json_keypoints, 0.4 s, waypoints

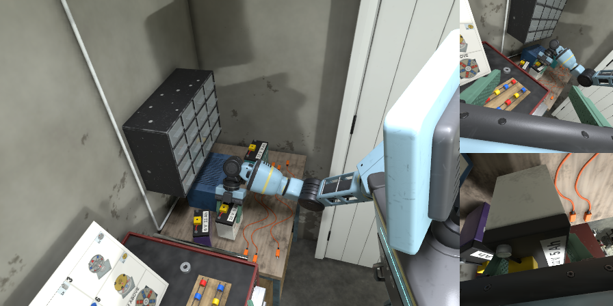R 527 -398 99, 14 49 -86, -96 28 0, 70. L 482 86 415, 23 -93 -28, -96 -27 12, 110. Base. Camera 397 331 1077, 10 -75 -66, -99 -5 -9
{"right": {"points": [510.1, -456.4, 202.2, 570.2, -410.6, 98.7, 483.8, -385.6, 98.7]}, "left": {"points": [454.7, 197.9, 448.7, 419.8, 68.5, 422.8, 544.1, 103.4, 407.2]}, "base": [0.0, 0.0, 0.000]}

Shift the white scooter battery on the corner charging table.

{"right": {"points": [517.9, -450.1, 185.6, 572.1, -401.4, 82.2, 494.7, -381.0, 82.2]}, "left": {"points": [453.4, 198.5, 447.6, 418.5, 69.1, 421.9, 542.7, 104.0, 406.1]}, "base": [-0.1, 0.0, 0.000]}
